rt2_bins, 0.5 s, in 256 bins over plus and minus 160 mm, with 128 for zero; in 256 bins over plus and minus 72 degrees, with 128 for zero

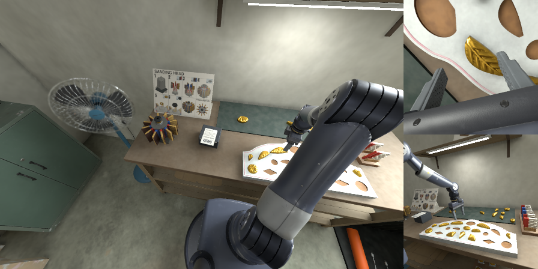R 513 -214 91, 3 -7 -100, -95 31 -5, 72. Base. Camera 15 167 707, 60 12 -79, 19 -98 0

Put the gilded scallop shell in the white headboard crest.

0 204 208 126 121 131 161 88 128 128 128
